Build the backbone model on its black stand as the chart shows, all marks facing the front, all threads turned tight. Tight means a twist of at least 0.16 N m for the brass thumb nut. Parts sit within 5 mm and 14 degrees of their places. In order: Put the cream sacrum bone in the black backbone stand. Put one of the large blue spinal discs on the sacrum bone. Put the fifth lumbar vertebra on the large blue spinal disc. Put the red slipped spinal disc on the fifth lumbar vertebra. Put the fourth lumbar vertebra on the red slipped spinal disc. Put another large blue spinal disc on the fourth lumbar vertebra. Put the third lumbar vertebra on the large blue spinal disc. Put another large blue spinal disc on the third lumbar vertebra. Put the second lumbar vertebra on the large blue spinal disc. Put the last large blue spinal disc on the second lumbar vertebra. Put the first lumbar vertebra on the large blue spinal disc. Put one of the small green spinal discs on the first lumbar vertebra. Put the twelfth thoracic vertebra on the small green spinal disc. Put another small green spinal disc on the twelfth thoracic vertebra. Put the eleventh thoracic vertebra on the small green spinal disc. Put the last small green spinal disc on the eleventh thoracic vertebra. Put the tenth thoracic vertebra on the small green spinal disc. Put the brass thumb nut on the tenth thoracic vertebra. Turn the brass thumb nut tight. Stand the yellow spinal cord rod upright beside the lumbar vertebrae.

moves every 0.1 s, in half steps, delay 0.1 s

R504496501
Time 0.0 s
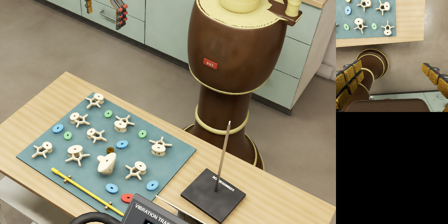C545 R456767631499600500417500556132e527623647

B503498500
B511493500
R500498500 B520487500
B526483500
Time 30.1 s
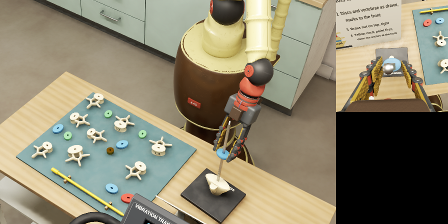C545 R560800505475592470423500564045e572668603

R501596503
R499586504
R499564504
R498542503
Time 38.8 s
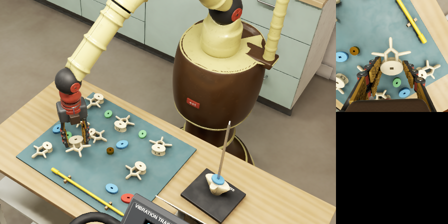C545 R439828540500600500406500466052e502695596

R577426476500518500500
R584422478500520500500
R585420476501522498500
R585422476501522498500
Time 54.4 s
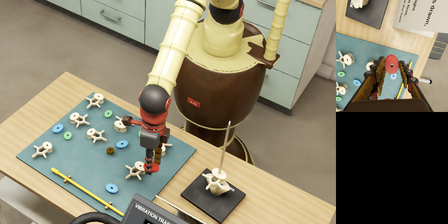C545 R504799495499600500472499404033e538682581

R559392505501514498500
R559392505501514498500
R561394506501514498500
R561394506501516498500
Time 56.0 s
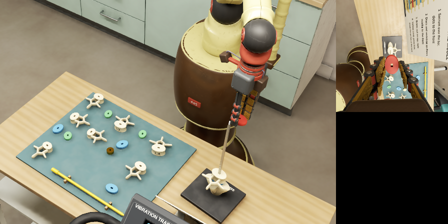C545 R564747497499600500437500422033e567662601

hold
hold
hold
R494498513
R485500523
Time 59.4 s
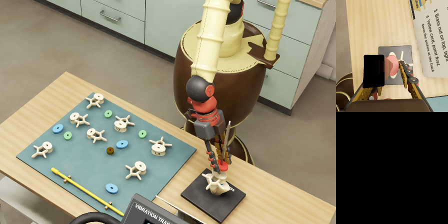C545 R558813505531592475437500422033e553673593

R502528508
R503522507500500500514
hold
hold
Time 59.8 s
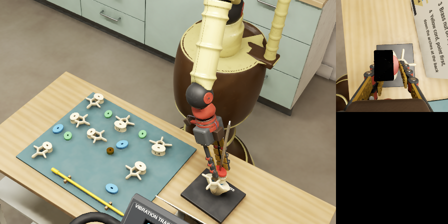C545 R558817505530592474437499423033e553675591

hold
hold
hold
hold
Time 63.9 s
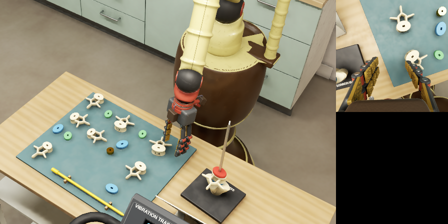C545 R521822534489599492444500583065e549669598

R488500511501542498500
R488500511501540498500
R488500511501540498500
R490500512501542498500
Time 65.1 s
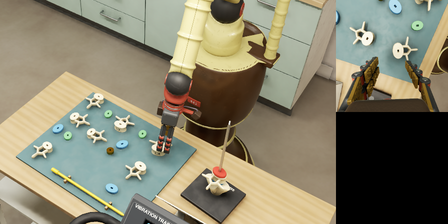C545 R515825540492600502525500597065e544672596

R491502511498542499500
R491502511498542499500
R491502511499540497500
R492504509498540499500
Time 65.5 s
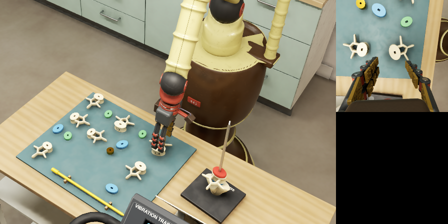C545 R513826541494600503552500585065e542673596

R492504509498542499500
R492504509498542499500
R492504509498540499500
R492506509498540499500
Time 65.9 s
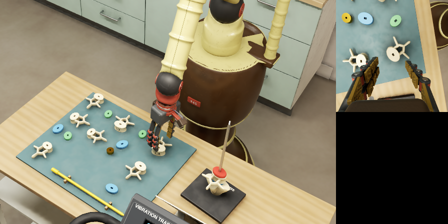C545 R511827543496600504575500567065e540673596

R493504507498540499500
R493504507498542499500
R495506508497542501500
R496508507497540501500
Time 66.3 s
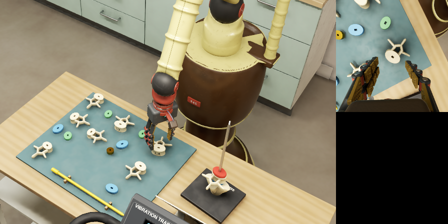C545 R509829544499600504592500539065e538675596

R496508507496540499500
R495506504496540499500
R496508507497542501500
R497508505497542501500
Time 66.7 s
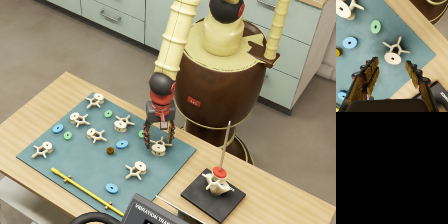C545 R509831545500600502599500511065e537676596

R499510504497538501500
R498508503497534501500
R498506503500526500500
R499502502500518500500
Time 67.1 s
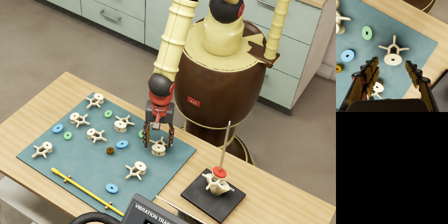C545 R508833545500600501599500488065e536676595

hold
hold
hold
R502508504e498516499
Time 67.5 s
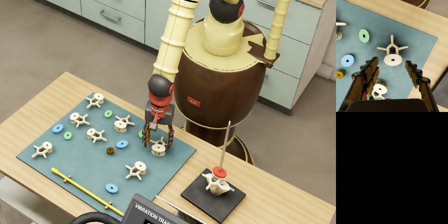C545 R508834545500600501598500480065e536677595

R506520506498502499500
R506534509
R504534505
R502532504
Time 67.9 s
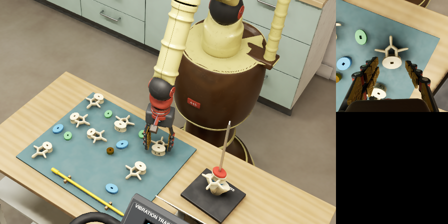C545 R509839546500600500598500479065e535680594

R501522503
hold
hold
R501496503
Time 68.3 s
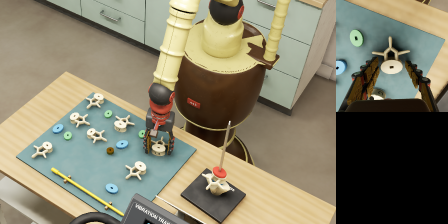C545 R509843546500600500598500479065e534683591

R501498503499500502480
hold
hold
hold
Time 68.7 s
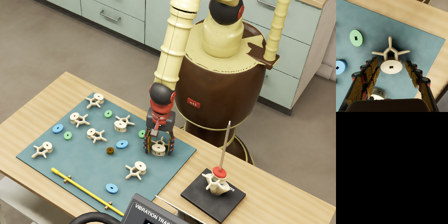C545 R509844546500600500598500479064e534683591

hold
hold
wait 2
R499494502500500500495
R499486502
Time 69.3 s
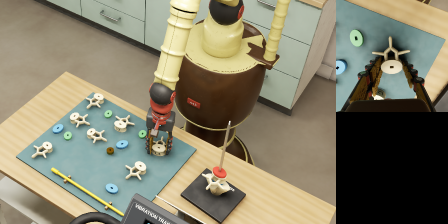C545 R509844546500600500598500479050e534683591

R499474502
R501456503
R499442502
R499446502
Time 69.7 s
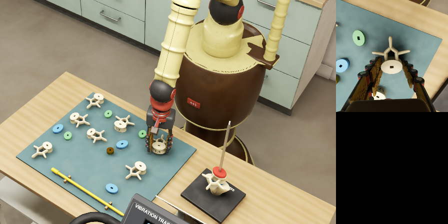C545 R509838546499600500598501479049e536678596

R501462503
R501482503
hold
hold
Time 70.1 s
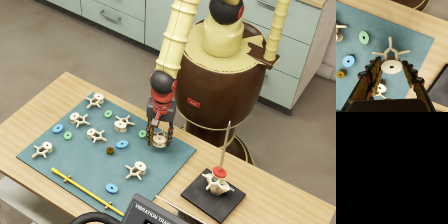C545 R509831546499600500598500479049e538676598

hold
hold
R502488501500494500500
R504478498500488500500
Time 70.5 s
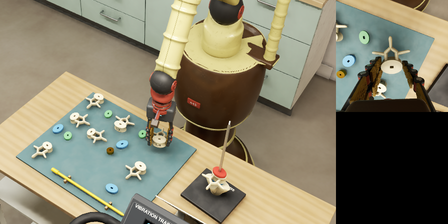C545 R509831546500600500598500479049e538676598

R510462492500478500500
R515450491501470498500
R519440486501462498500
R519438486501460498500
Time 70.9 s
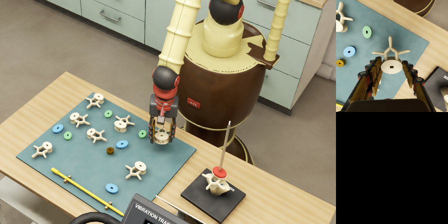C545 R512824544500600500600500496049e541673601

R518436483498458499500
R519436486498458499500
R519434486501458498500
R520434484501458498500
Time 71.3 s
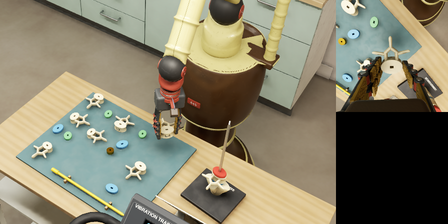C545 R516811540500600500597501525049e546667606

R520436484501460498500
R520436484500460500500
R519436486500458500500
R519434486500458500500
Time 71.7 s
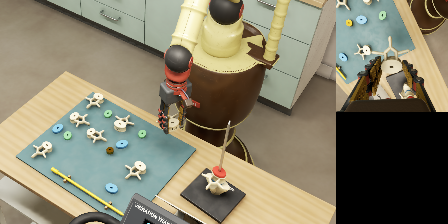C545 R520799537499600500585500552049e550663611

R519434486501458498500
R520436484501460498500
R520436484499460497500
R520434484499460497500
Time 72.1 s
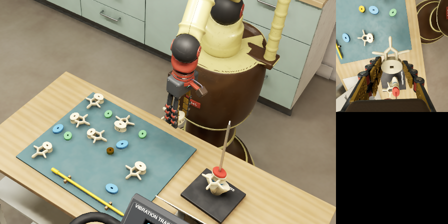C545 R525785533500600500564500577049e555660616

R520434487501458498500
R520436487500458500500
R519436486500458500500
R519436486500460500500
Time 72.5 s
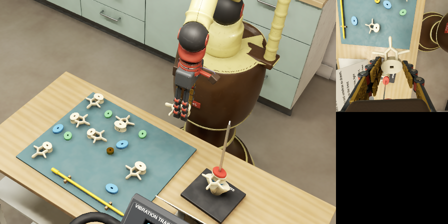C545 R529774530500600500542500591049e557658619

R520434484501460498500
R520436484501458498500
R521440483500458500500
R523444484500458500500
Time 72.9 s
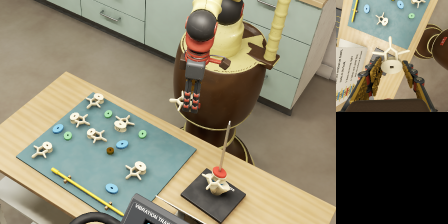C545 R533761526500600500513500599049e559657621

R525450483500460500500
R528454480499460497500
R530460476499458497500
R531464475501458498500
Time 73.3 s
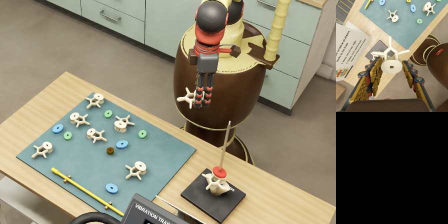C545 R538752522500600500484500599049e561656621

R535472472500458500500
R537476472500460500500
R540482471498460499500
R541486470498460499500
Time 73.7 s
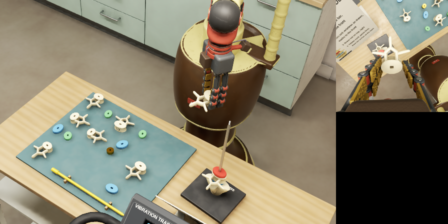C545 R546747515500600501456499590049e562657617

R543492466498458499500
R545500465500458500500
R542504468500464500500
R536510474501470498500
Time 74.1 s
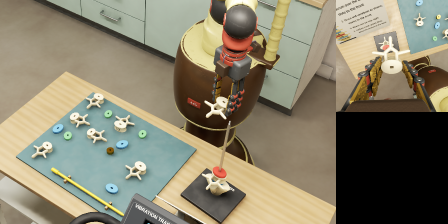C545 R555746508499600500432499573049e564659612

R523518484499480497500
R512526493498488499500
R504528501
R502524504
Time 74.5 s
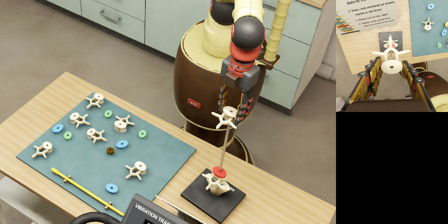C545 R559751504500600501423499564049e565661607

R499520504
R498516503
R498508503
hold
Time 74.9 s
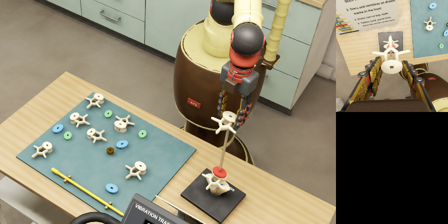C545 R559756504500600500423500564049e565662606

hold
R501508503
R501524503
R501544503496500502500
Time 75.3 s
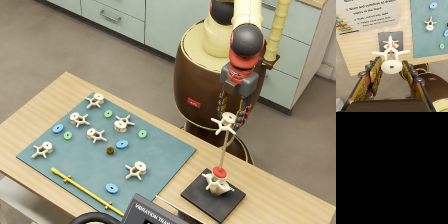C545 R559757504500600500423500564049e565662606

R501556503491500506500
R499564504481500514500
R499564504474500521500
R501566506469500525500
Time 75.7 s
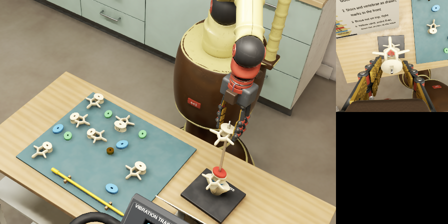C545 R559771504491599490424500565050e567662608

R499568504469500525500
R499566504473498523500
R499564504479498517500
R499576502486500510500
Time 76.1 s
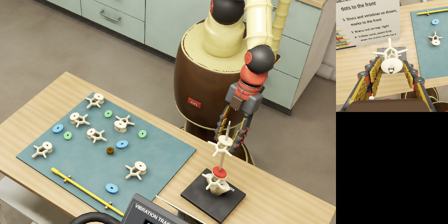C545 R560783505477593473423500564050e570662611

R499592502
R497600501e505536437
R499594502e504536438
R498572503e503532452
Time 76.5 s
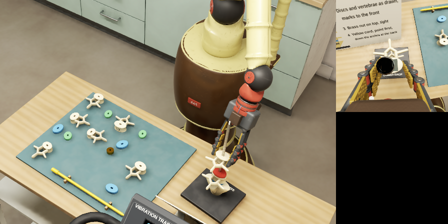C545 R560805505474592470424500565050e572668601

R498548503e502528463
R498526503
R498518503500498500513
R498510503
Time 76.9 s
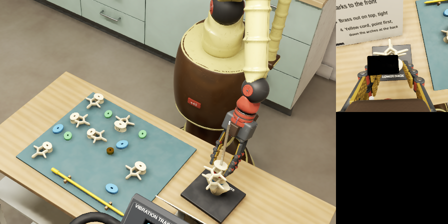C545 R560813505474592469424500565050e572671597

R499502502
hold
hold
hold
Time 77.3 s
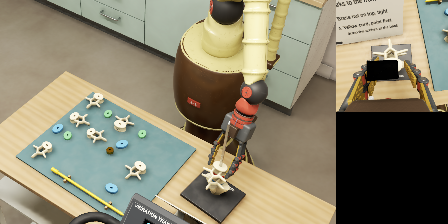C545 R560814505475592470423500564063e572672596

hold
hold
R507490512
R517484525
R535472549
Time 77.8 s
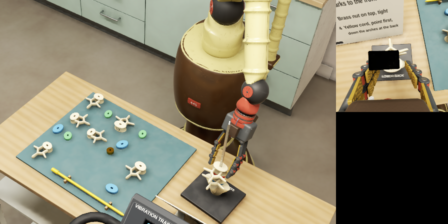C545 R561813507475592469423500564063e573671598

R544466569
R523472582504500498500
R489490586509502494500
R448508583512502489500
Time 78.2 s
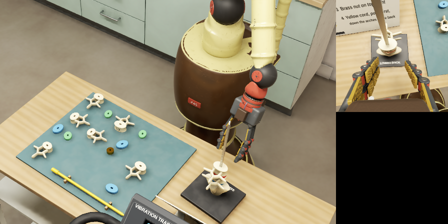C545 R567808520475592470423500564063e575667608

R422518576516500486497
R401524560516498486500
R394522538514498490500
R389522509513498492500
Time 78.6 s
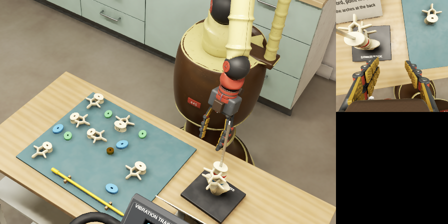C545 R551812533484596479423501563063e567663612

R388520485512496493500
R389518466509494497500
R391516458507494497500
R392516456507494497500
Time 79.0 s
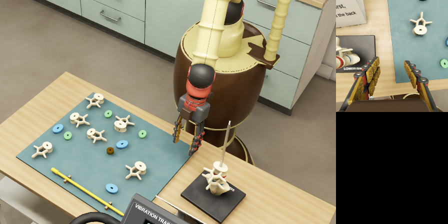C545 R528817528490598486421500561060e555667604

R394516455507494497500
R394516455507494497500
R392514454507494497500
R392516456507494497500
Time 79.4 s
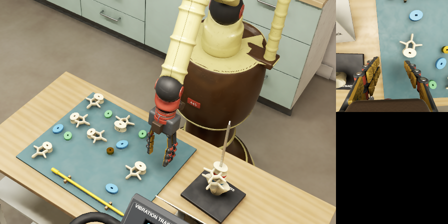C545 R507821519494599491418500557060e542675593

R392516456505496496500
R394516455505496496500
R395518456507494497500
R405530459506494499500
